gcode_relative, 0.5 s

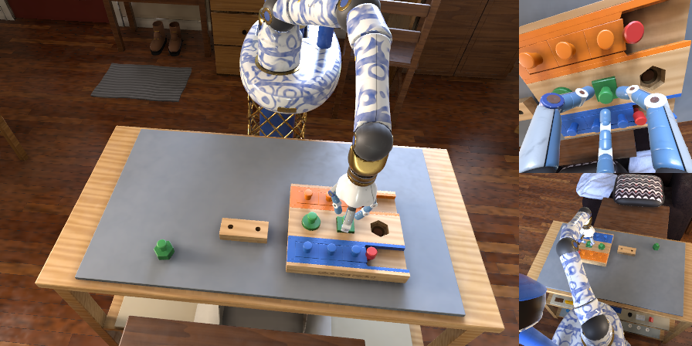R 624 202 93, 0 0 -100, 69 73 0, 37, tips 0 -27 147, 23 13 147, -23 13 146. Base. Camera 1152 31 843, -65 -5 -76, -9 100 1

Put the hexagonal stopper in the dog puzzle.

G91 G1 X15.5 Y-74.2 Z26.2 A-0.4 B-1.8 C-1.1 S37.3
